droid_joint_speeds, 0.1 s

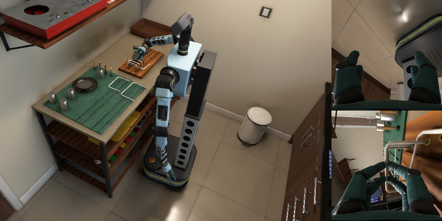R joints 45 60 -67 59 -19 82 -115, 486 -287 947, 11 97 -20, -2 -20 -98, 1, tips 18 -8 130, 19 9 131, -19 8 131, -19 -8 131. L joints -12 33 -76 43 -122 17 -21, -63 328 481, -31 -5 -95, 70 -68 -19, 112, tips 19 66 131, 19 -66 131, -19 -66 131, -19 66 131. Torso joints 746. Base. Camera -207 1277 2128, 17 -68 -72, -94 -33 10

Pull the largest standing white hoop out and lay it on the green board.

[0.01, 0.01, 0.00, 0.01, 0.00, 0.00, 0.01, 1.00, 0.000, 0.000, 0.000, 0.000, 0.000, 0.000, 0.000, 0.000, 0.000, 0.000, 0.000, 0.000, 0.00, 0.00, 0.00, 0.00, 0.00, 0.00, 0.00, 0.00, 0.000, 0.000, 0.000, 0.000, 0.000, 0.000, 0.000, 0.000, 0.000, 0.000, 0.000, 0.000, 0.000, 0.000, 0.000, 0.00]
